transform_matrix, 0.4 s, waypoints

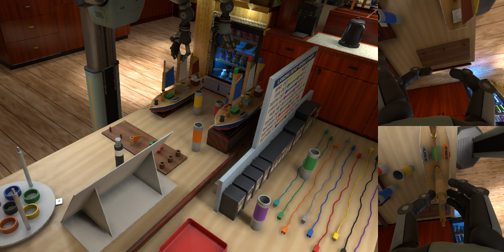R 451 52 1119, -8 -1 -100, -99 13 7, 21, tips 0 -21 145, 23 23 146, 0 18 147, -23 18 146. L 581 293 1141, 0 -1 -100, -90 43 0, 32, tips 0 26 129, 23 -103 129, 0 -24 131, -23 -103 129. Base. Camera 1236 -1260 1726, -38 72 -57, 86 51 7
right matrix: -0.130 -0.989 -0.077 0.451 -0.991 0.131 -0.011 0.052 0.021 0.074 -0.997 1.119; gripper: 0.021; thumb: 0.000 -0.021 0.145; index: 0.023 0.023 0.146; middle: 0.000 0.018 0.147; ring: -0.023 0.018 0.146
left matrix: -0.425 -0.905 -0.001 0.581 -0.905 0.425 -0.005 0.293 0.005 -0.002 -1.000 1.141; gripper: 0.032; thumb: 0.000 0.026 0.129; index: 0.023 -0.103 0.129; middle: 0.000 -0.024 0.131; ring: -0.023 -0.103 0.129
base: 0.000 0.000 0.000

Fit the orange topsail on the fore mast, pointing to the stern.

right matrix: -0.131 -0.988 -0.081 0.451 -0.991 0.133 -0.014 0.052 0.025 0.079 -0.997 1.129; gripper: 0.028; thumb: 0.000 -0.023 0.145; middle: 0.000 0.022 0.147; ring: -0.023 0.022 0.146
left matrix: -0.425 -0.905 0.005 0.582 -0.905 0.425 0.003 0.292 -0.005 -0.003 -1.000 1.142
base: 0.000 -0.001 -0.001
